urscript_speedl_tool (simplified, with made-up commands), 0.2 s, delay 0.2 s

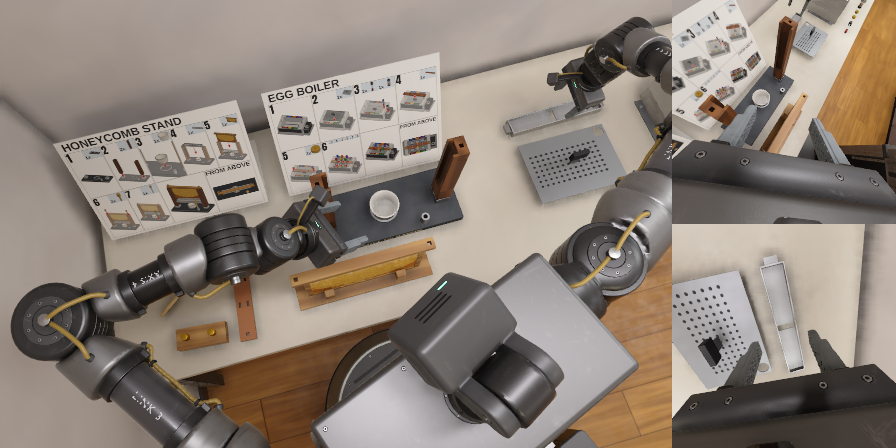R 516 1153 709, -4 99 17, -28 -17 95, 66. L -22 907 310, 56 72 41, 59 0 -81, 74. Base. Camera 1284, -4 95 32, 100 5 0

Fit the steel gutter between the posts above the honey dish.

right: speedl(in_tool([-0.042, 0.003, 0.183, 0.00, 0.00, 0.00]), a=5)
right: rq_move(103)
left: speedl(in_tool([0.000, 0.000, 0.000, 0.00, 0.00, 0.00]), a=5)
left: rq_move(84)
set_base([0.000, 0.000, 0.00])
